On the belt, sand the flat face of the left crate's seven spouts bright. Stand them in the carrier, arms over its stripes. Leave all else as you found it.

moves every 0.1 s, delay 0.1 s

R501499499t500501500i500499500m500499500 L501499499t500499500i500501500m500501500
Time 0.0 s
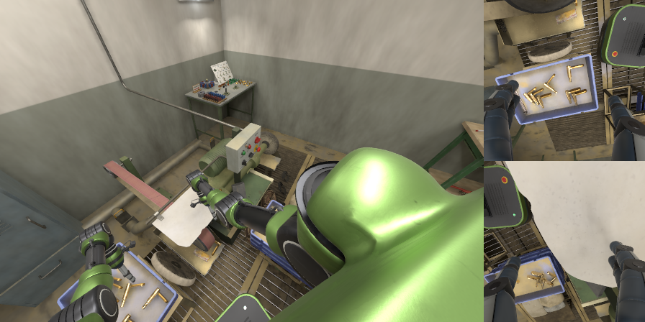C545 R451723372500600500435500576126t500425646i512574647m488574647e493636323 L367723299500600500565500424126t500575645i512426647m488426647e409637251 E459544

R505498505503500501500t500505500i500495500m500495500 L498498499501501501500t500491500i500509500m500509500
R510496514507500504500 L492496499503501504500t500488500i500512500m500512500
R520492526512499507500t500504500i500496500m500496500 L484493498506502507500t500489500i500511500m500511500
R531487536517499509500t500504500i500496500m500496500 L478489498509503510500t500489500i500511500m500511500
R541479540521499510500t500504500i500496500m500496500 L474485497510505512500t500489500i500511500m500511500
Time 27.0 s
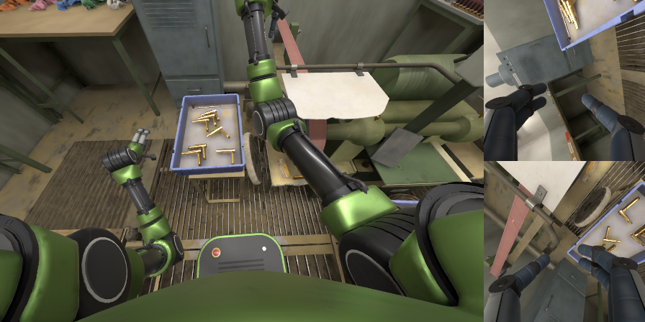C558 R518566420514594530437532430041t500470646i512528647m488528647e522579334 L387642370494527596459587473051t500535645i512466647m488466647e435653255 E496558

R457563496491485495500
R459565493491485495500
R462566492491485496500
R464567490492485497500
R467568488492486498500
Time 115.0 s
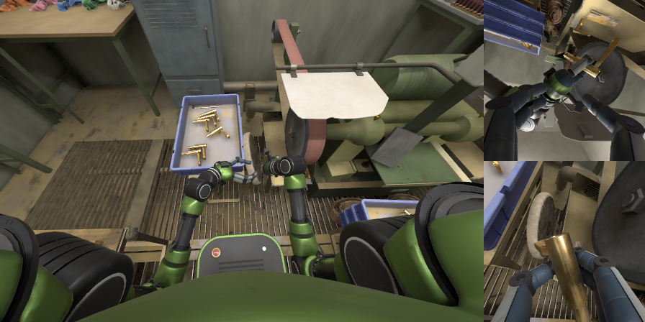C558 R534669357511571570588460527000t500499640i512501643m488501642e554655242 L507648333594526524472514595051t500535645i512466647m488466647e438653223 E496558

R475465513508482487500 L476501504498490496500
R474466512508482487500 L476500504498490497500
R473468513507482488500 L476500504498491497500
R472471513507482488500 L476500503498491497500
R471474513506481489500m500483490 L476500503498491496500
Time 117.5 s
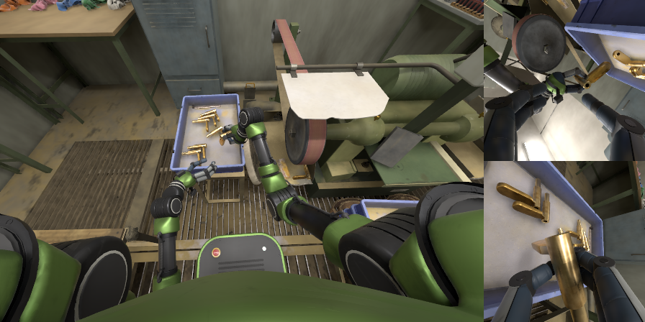C558 R478656388440560553478424561000t500499640i512500642m488501642e536641293 L462646338568512572430540560051t500535645i512466647m488466647e448647203 E496558

R487500511501479497500 L482496502497492496500
R489499509501482497500 L484496502498493497500
R492498506501486498500t500518489 L487497502498494498500
R495498504501490498500 L491498501
R497498502501494499500 L495498500499497499500
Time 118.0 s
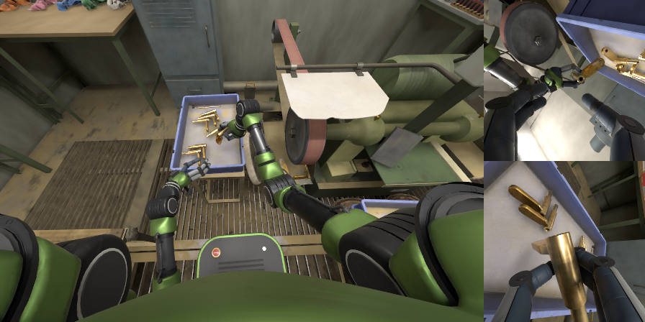C558 R473656392431562537461424553000t500499640i512500642m488501642e533635302 L455645339562511578427545551051t500535645i512466647m488466647e450647203 E496558

L498499500
hold
hold
L500499499
hold
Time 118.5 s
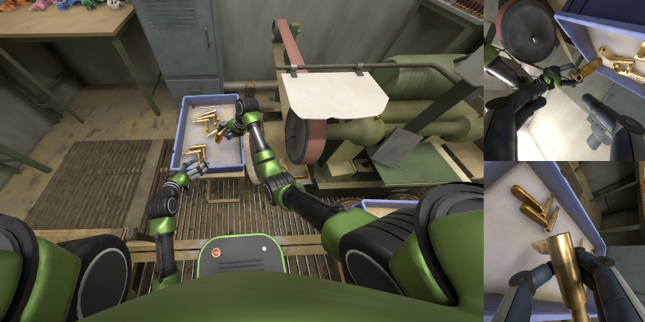C558 R472656392430562535459424551000t500499640i512500642m488501642e533633304 L454645340560511579426546549051t500535645i512466647m488466647e450647203 E496558

hold
R500498499500498499500 L498499500
R500498500501495498500 L496499500499499499500
R498498502501491498500 L493498502499497498500
R497497503501487497500 L490497503498495498500
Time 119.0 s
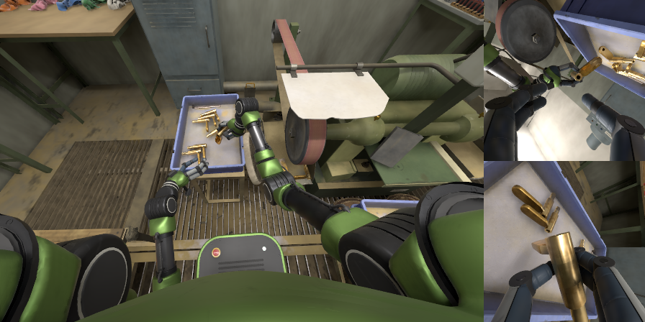C558 R472656392429562533457424549000t500499640i512500642m488501642e532633304 L454645340560511579426546549051t500535645i512466647m488466647e451647204 E496558

R495497504501484497500 L487496505497494498500
R495496505502481496500 L485495507496493497500
R496496504502479496500 L484495510496492497500
R497495503502478495500 L484494512495492497500
R498495501502477495500 L485494513495492497500
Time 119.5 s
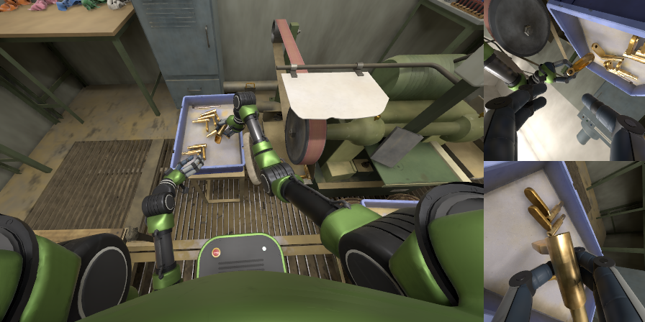C558 R470656394426565518444426536000t500499640i512500642m488500642e530627310 L448644342553513584424551541051t500535645i512466647m488466647e451648206 E496558

R499496499501477495500 L485493514495491497500
R499496497501477495500 L485493515495491497500
R500496496501478494500 L486492517495491497500
R501496495501478494500 L487492518495492497500
R502496494501478494500 L487492518495492497500
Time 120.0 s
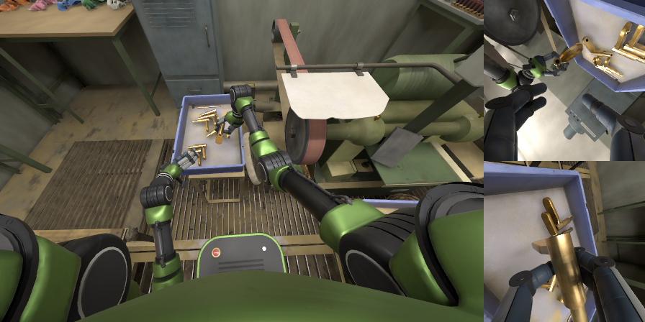C558 R469655393428570497431430516000t500499640i512500642m488500642e527619317 L442642348544517588423557528051t500535645i512466647m488466647e449651214 E496558

R503496492500478494500 L488492518495492497500
R502496491500477495500 L488491518496491497500
R503496490500477495500 L488490518496491497500
R502496490500477495500 L488490518496491496500
R502495490500477495500 L488491518496492496500
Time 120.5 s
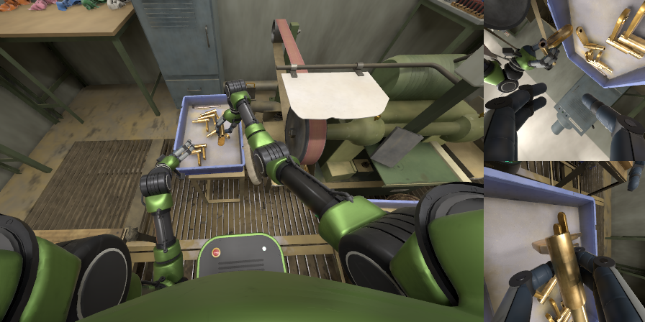C558 R470655389437574477425435493000t500499640i512500642m488500642e524612321 L437639356535520591423561516051t500535645i512466647m488466647e446653224 E496558

R502495490500477496500 L487491518496492496500
R502494490501477496500 L487492517497492496500
R503494489501478497500 L486491517497491496500
R502494490501478497500 L486492516497491496500
R501493490500477498500 L485493515497491495500
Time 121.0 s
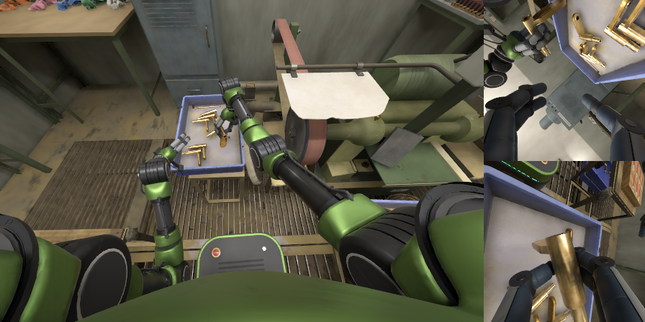C558 R471654385451577460427438470000t500499640i512500642m488500642e521606323 L432636363526523594425566505051t500535645i512466647m488466647e444655235 E496558

R501494491500477498500 L484494514497492495500
R501493492501477499500 L483495513497492495500
R501493492501477499500 L481495512498492495500
R500493493501477500500 L480496511498492495500
R500492494501477500500 L479498510498492494500
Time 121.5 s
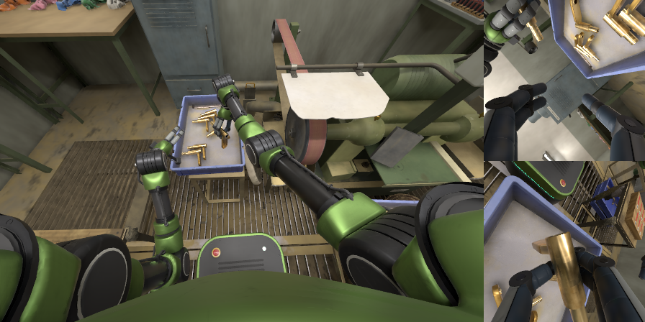C558 R472652382467578448438440449000t500499640i512500642m488500642e517602324 L425634368517525595430571494051t500535645i512466647m488466647e442655244 E496558

R500493495502477500500 L478498509498492494500
R500493495502477500500 L477500508498492494500
R500493496502477501500 L476501506498492494500
R500493496502477501500 L475502505498492494500
R500494496502477501500 L474503503499492494500
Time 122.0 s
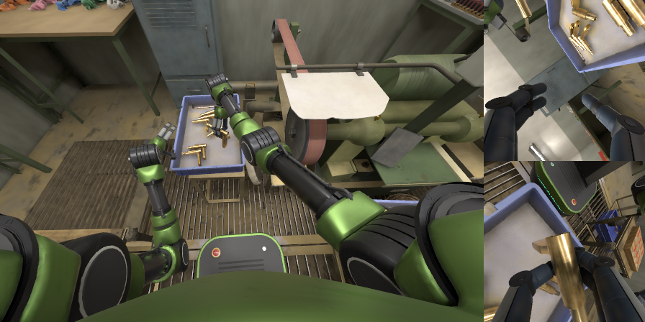C558 R472650380484579441457441432000t500499640i512500642m488500642e514598324 L416634372510526596437576485051t500535645i512466647m488466647e440654251 E496558

R500495497502477501500 L474504502499493494500
R500496498502477501500 L474505501499493495500
R500496498502477501500 L473505500499494495500
R500497498502477501500 L473506498499494495500
R501499496503477501500 L474506497500494495500
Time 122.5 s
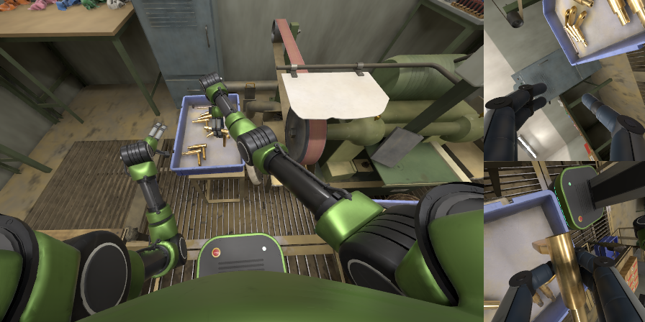C558 R472649379501580440481442421000t500499640i512500642m488500642e511596323 L405636373503527596445580479051t500535645i512466647m488466647e438653254 E496558

R503504494503478501500 L474507496500494495500
R509515485503482501500 L474507495500494495500
R513528477502488500500 L474507494500494495500
R515542475501493500500 L474508493501494495500
R513551478 L476507493501494495500
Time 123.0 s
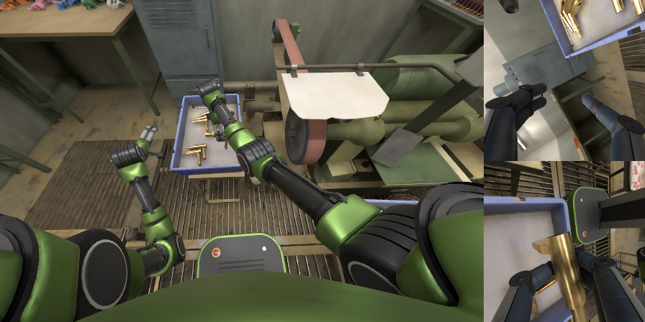C558 R474655375514582445501444417000t500499640i512500642m488500642e511605318 L395640372497528596452584474051t500535645i512466647m488466647e436653255 E496558

R509551485 L478507493501495495500
R506544491 L482506494500496496500
R503530495 L488504496
L494501497
hold
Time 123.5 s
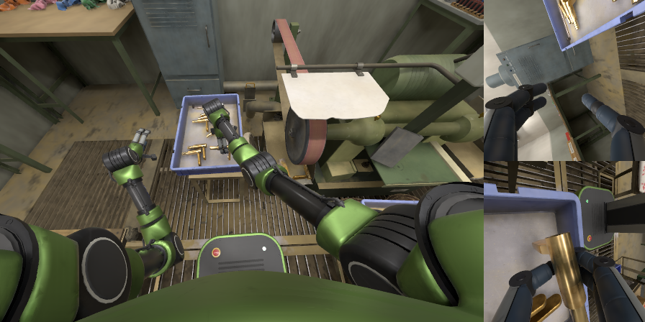C558 R477672370516582445503444417000t500499640i512500642m488500642e514616312 L387642370494527596458587473051t500535645i512466647m488466647e435653255 E496558

hold
hold
hold
hold
hold
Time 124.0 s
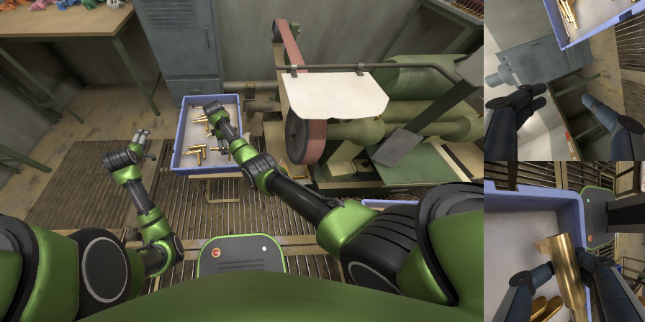C558 R477673370516582445503444417000t500499640i512500642m488500642e514616312 L387643369493527596459587472051t500535645i512466647m488466647e435653255 E496558

hold
R502497499 L501498499
hold
hold
hold
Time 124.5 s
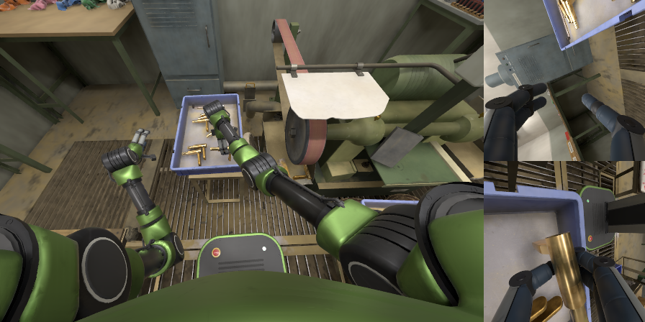C558 R477673370516582445503444417000t500499640i512500642m488500642e514617312 L387642369493527596459587472051t500535645i512466647m488466647e435653255 E496558

hold
R500498500
R500501501t500515492i500488494m500486492
R499508504t500510496i500492497m500490495
R499514508t500506498i500495498m500493497
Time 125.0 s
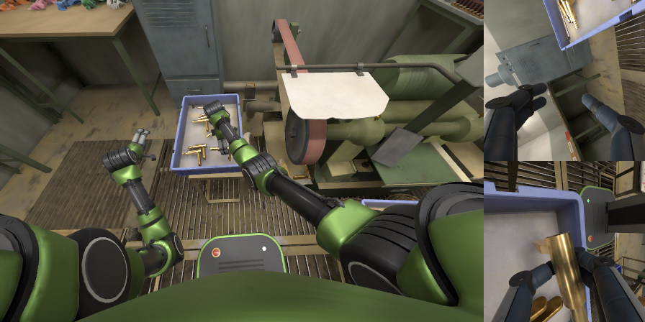C558 R477673371516582445503444417000t500498641i512501643m488501642e514616312 L387642369493527596459587472051t500535645i512466647m488466647e435653255 E496558

R499517514501501500500t500505498i500496498m500494497
R500516520504501501500t500505498i500496498m500494497
R500514525509501502500t500504499i500497499m500495498
R500517528514501503500i500497499m500499500
R500518530520502504500t500504499
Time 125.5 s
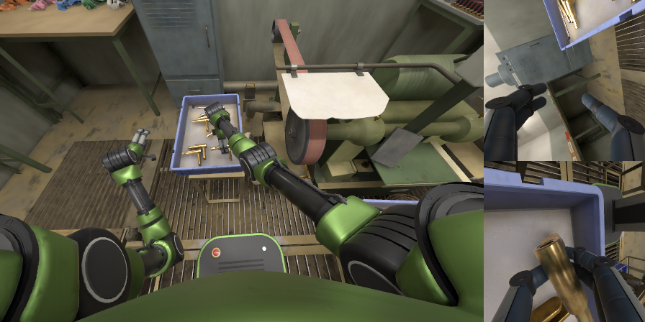C558 R477680377514585449502448415000t500497642i512502644m488502643e512609317 L387642369493527596459587472051t500535645i512466647m488466647e435653255 E496558

R499519529522502505500i500497499m500498500
R499517523521502505500
R500514518519501505500
R500512514517501505500
R500512512517501505500t500503499
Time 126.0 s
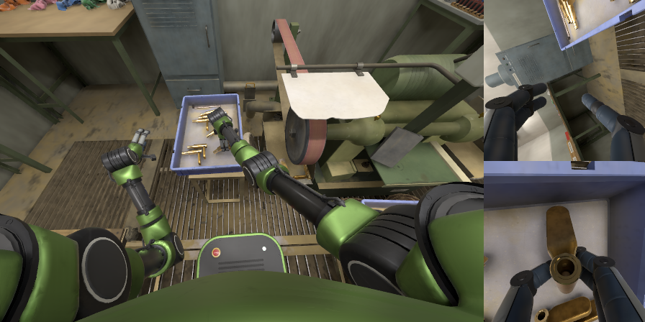C558 R476687388508595471503471404000t500497643i512503645m488504645e515616313 L387642369493527596459587472051t500535645i512466647m488466647e435653255 E496558

R500513512519501505500
R499513509518501505500
R500510506
hold
hold
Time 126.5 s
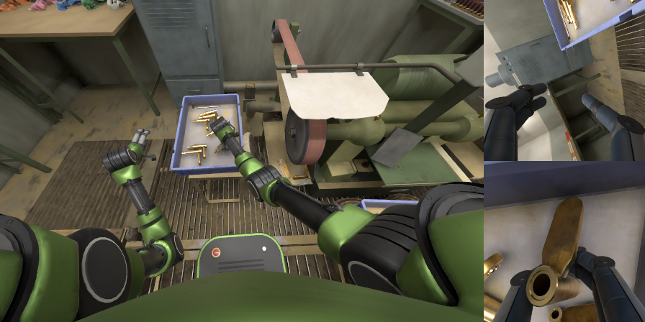C558 R476692392503600492502492400000t500497643i512503645m488503645e519626306 L387642369493527596459587472051t500535645i512466647m488466647e435653255 E496558

R501501499
hold
hold
R501499499
Rt500498501i500500501m500501500
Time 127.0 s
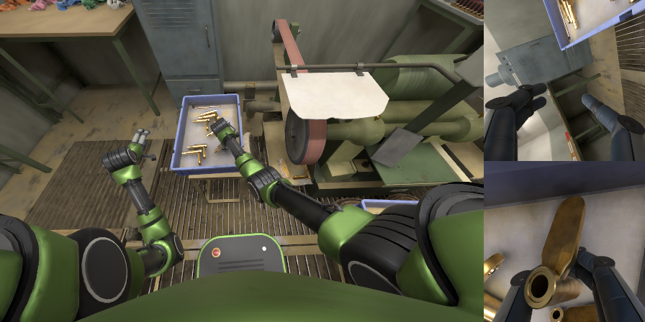C558 R476693393502600493503493400000t500497643i512503645m488503645e519627305 L387642370493527596459587472051t500535645i512466647m488466647e435653255 E496558

Rt500497501i500501501m500502501
hold
hold
hold
hold
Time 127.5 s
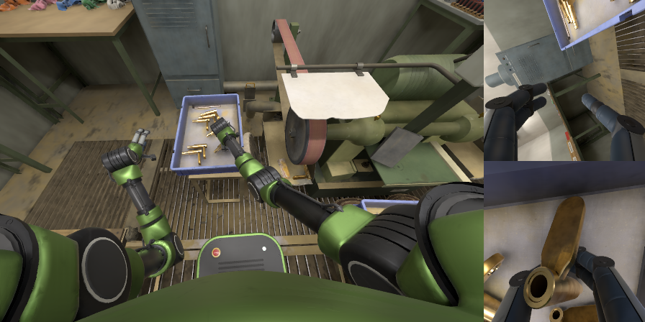C558 R476693393502600493503493400000t500495644i512503646m488505646e519627305 L387642370493527596459587472051t500535645i512466647m488466647e435653255 E496558

hold
Rm500499500
Rt500501501
hold
Rt500501500i500499500
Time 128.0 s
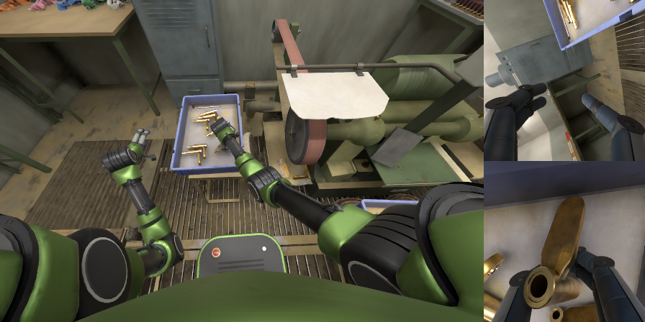C558 R476693393502600493503493400000t500495644i512504646m488504646e519627305 L387642369493527596459587472051t500535645i512466647m488466647e435653255 E496558

hold
hold
Rt500501500
hold
hold
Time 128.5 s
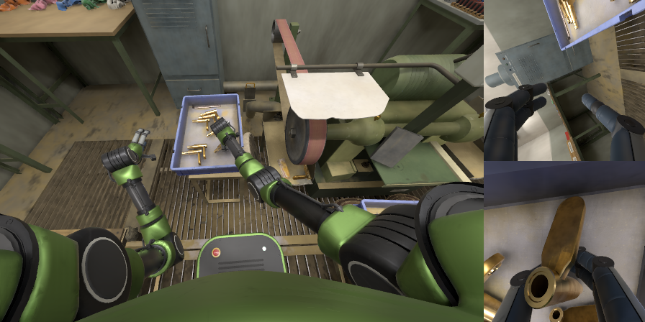C558 R476693393502600493503493400000t500495644i512504646m488505646e519627305 L387642370493527596459587472051t500535645i512466647m488466647e435653255 E496558

hold
Ri500498499m500498499
hold
hold
R500499500t500499500i500500499m500499500
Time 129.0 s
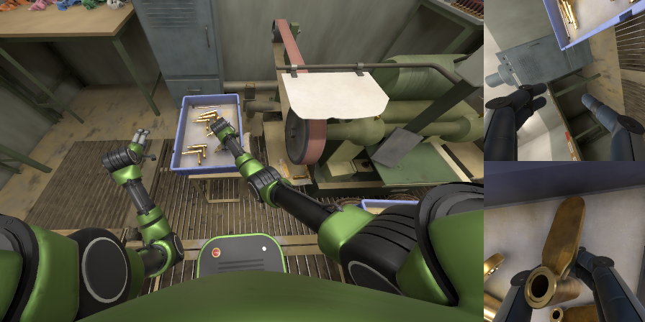C558 R476693393502600493503493400000t500495644i512503646m488504646e519627305 L387642370493527596459587472051t500535645i512466647m488466647e435653255 E496558

Rt500490501i500509501m500509501
R500499501500499500500t500476502i500524502m500520502
R500499501500497501500t500472501i500529501m500526501
R499499502501496501500t500476499i500523499m500523499
R499499503501496501500t500483498i500513499
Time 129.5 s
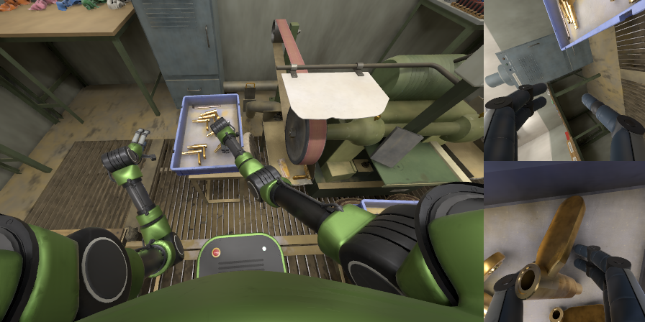C558 R476693393502600493504492400038t500470646i512527648m488525648e519626305 L387642369493527596459587472051t500535645i512466647m488466647e435653255 E496558

R498499503501495501500t500489498m500507499
R498498504501495500500m500503500
R498499504501494501500t500501500
R498499505501494501500t500505501
R498500505500493501500t500506501
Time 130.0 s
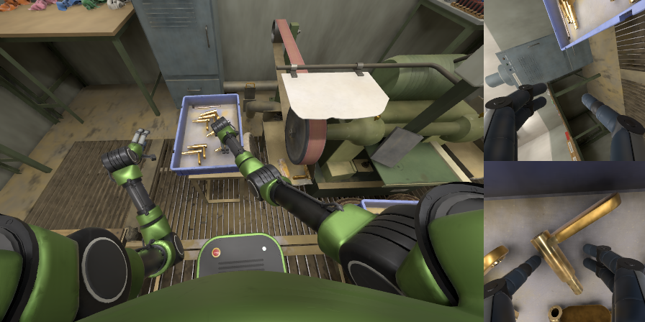C558 R475693395502600494511494401060t500458644i512535647m488535646e519626306 L387642370493527596459587472051t500535645i512466647m488466647e435653255 E496558

R498499505500493500500
R498499505500493500500
R498500504501493501500
R498499504501494501500
R498500504501494501500
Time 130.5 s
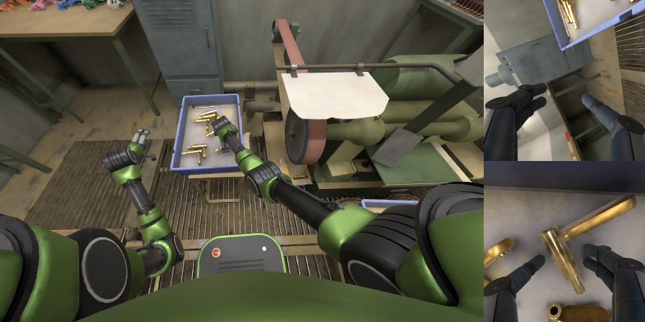C558 R474693397502600494520494402055t500463645i512535647m488535646e518624308 L387642370493527596459587472051t500535645i512466647m488466647e435653255 E496558

R498499504500494501500
R498499504500494501500
R499499503500495501500
R499500503501496500500
R499499502501497500500
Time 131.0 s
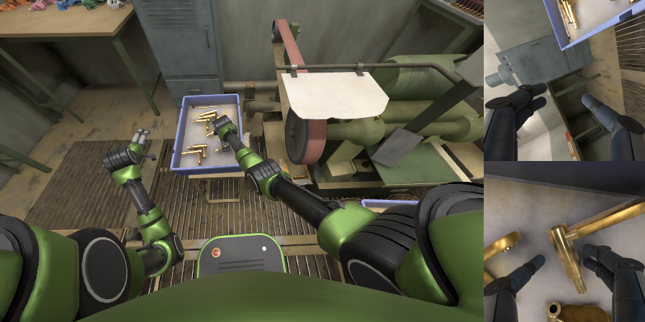C558 R473693398502600495527494404055t500463645i512535647m488535646e518622310 L387642369493527596459587472051t500535645i512466647m488466647e435653255 E496558

R499499501501497500500
hold
hold
R501499500
hold
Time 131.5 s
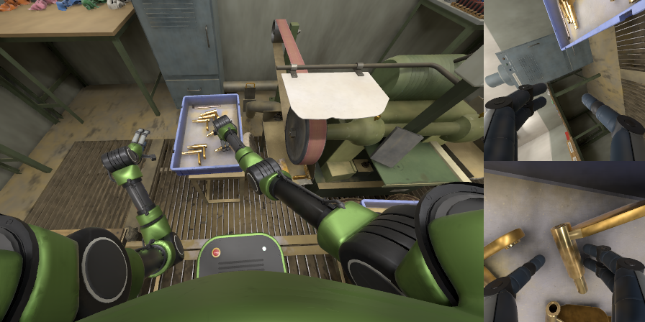C558 R472693399502600495530495405055t500463645i512535647m488535647e518621310 L387642369493527596459587472051t500535645i512466647m488466647e435653255 E496558

hold
hold
hold
hold
hold
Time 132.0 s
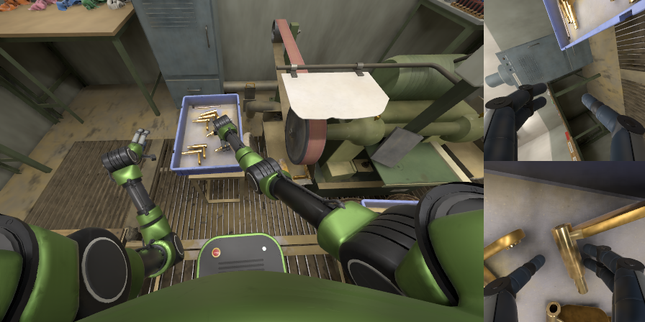C558 R472693399502600495530495405055t500463645i512535647m488535647e518621310 L387642369493527596459587472051t500535645i512466647m488466647e435653255 E496558

hold
hold
hold
hold
hold
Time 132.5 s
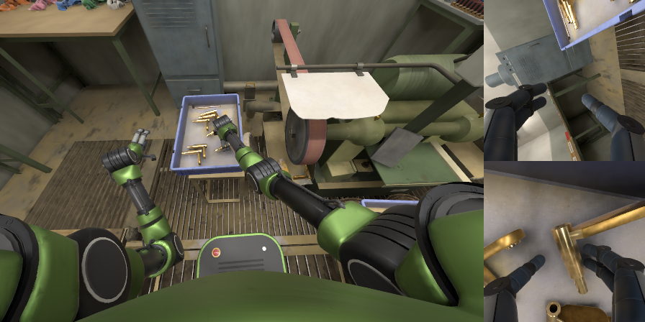C558 R472693399502600495530495405055t500463645i512535647m488535647e518621310 L387642369493527596459587472051t500535645i512466647m488466647e435653255 E496558

hold
hold
hold
hold
hold
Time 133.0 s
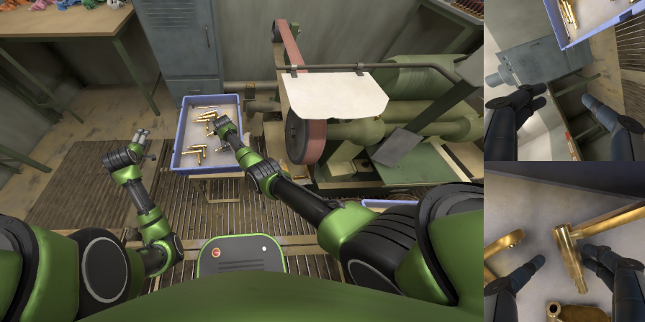C558 R472693399502600495530495405055t500463645i512535647m488535647e518621310 L387642369493527596459587472051t500535645i512466647m488466647e435653255 E496558

hold
hold
hold
hold
hold
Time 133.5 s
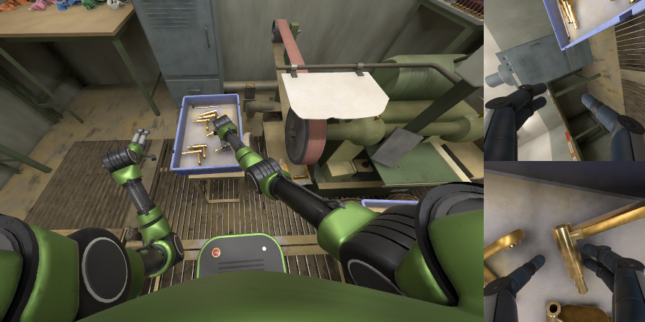C558 R472693399502600495530495405055t500463645i512535647m488535647e518621310 L387642369493527596459587472051t500535645i512466647m488466647e435653255 E496558

hold
hold
hold
hold
hold
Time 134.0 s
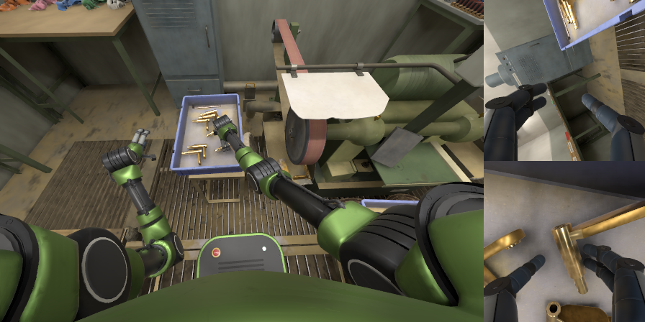C558 R472693399502600495530495405055t500463645i512535647m488535647e518621310 L387642369493527596459587472051t500535645i512466647m488466647e435653255 E496558

hold
hold
hold
hold
hold
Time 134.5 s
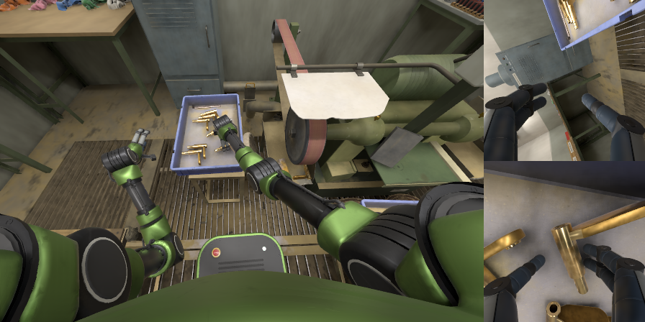C558 R472693399502600495530495405055t500463645i512535647m488535647e518621310 L387642369493527596459587472051t500535645i512466647m488466647e435653255 E496558

hold
hold
hold
hold
hold
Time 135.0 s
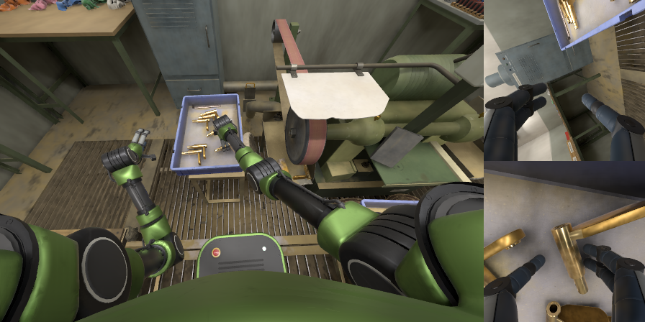C558 R472693399502600495530495405055t500463645i512535647m488535647e518621310 L387642369493527596459587472051t500535645i512466647m488466647e435653255 E496558

hold
hold
hold
hold
hold
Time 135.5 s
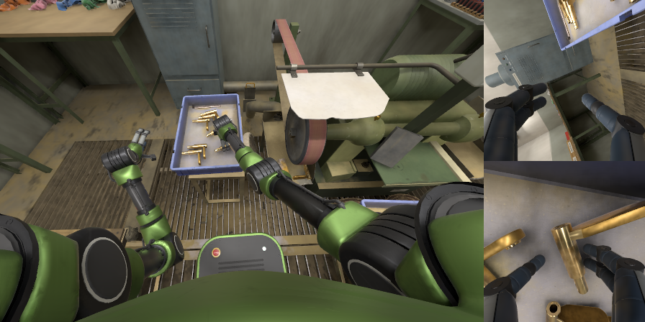C558 R472693399502600495530495405055t500463645i512535647m488535647e518621310 L387642369493527596459587472051t500535645i512466647m488466647e435653255 E496558

hold
hold
hold
hold
hold
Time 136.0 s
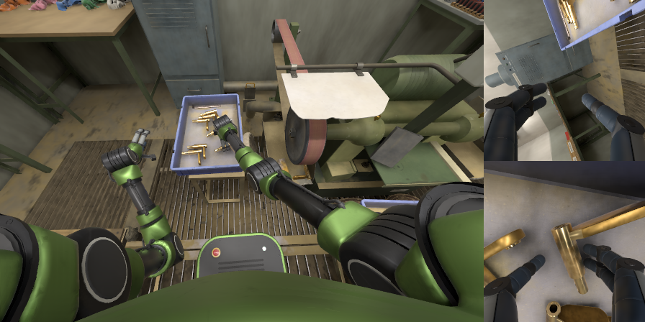C558 R472693399502600495530495405055t500463645i512535647m488535647e518621310 L387642369493527596459587472051t500535645i512466647m488466647e435653255 E496558

hold
hold
hold
hold
hold
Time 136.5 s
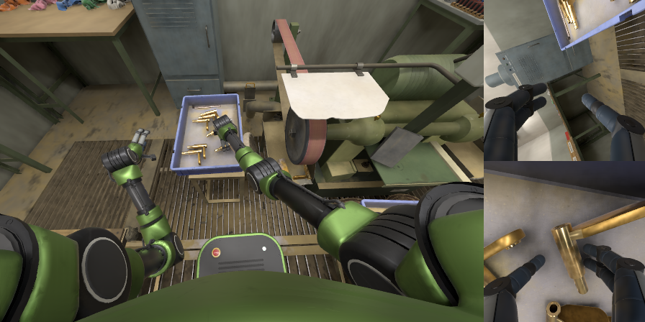C558 R472693399502600495530495405055t500463645i512535647m488535647e518621310 L387642369493527596459587472051t500535645i512466647m488466647e435653255 E496558

R503500497t500501500i500498500m500498500
R506500496499499500500t500505500i500495500m500495500
R508501495i500495500
R508501495499498500500t500505500i500495500m500495500
R506501496t500505500i500495500m500495500
